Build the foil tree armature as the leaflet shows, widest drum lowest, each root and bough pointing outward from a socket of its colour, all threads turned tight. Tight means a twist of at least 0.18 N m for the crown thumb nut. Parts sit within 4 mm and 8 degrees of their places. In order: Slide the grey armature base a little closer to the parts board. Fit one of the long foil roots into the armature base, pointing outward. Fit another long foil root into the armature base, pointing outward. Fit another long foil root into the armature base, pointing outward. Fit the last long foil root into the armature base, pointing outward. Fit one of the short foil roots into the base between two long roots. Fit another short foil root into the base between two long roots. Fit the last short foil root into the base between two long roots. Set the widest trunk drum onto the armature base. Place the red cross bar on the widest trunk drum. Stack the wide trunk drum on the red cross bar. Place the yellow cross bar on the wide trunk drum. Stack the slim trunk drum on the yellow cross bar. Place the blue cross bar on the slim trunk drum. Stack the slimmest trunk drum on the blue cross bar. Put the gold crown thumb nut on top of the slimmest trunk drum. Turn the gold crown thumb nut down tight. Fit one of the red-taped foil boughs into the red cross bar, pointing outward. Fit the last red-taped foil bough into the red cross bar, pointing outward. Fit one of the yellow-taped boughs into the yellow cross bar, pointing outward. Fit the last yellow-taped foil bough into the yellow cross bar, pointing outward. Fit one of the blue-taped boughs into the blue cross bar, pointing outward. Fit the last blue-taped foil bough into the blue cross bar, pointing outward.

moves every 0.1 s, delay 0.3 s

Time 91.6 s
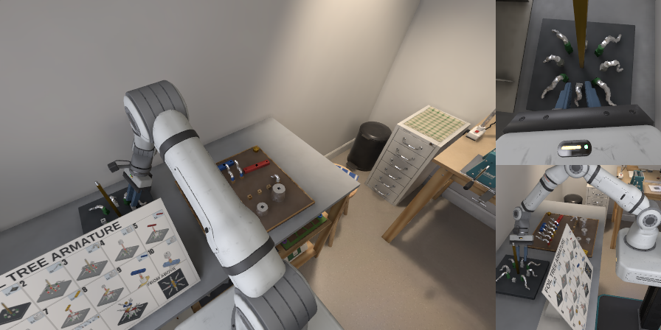C546 R394685377463585462428499569025e458570347

R557492510500481500500
R560495510500481499500
R561496509500482499500
R560498509500482499500
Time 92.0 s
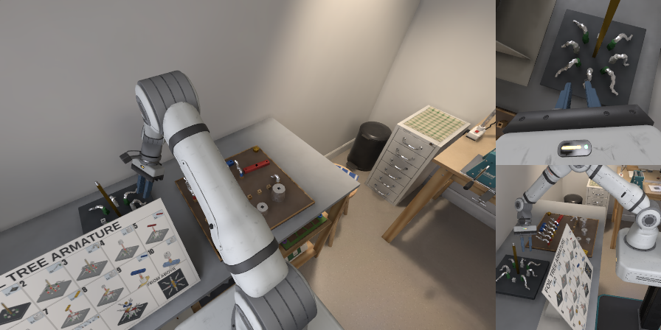C546 R408678381471585457415498553025e464565349

R561500510500483499503
R560500511500483499500
R560501512500483499500
R560501513500482499500
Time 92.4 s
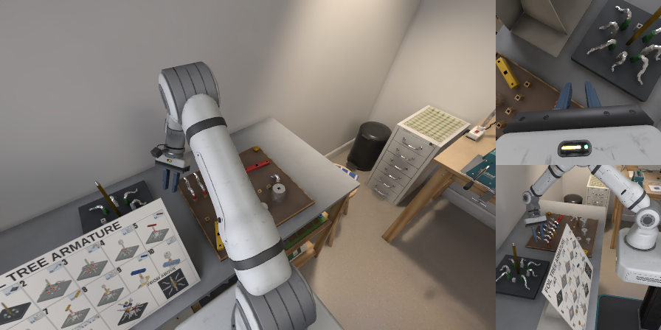C546 R432677385483586451405498530025e474563353

R560502514499483499500
R560502515499483499500
R560503515500483499500
R559503515500483499500
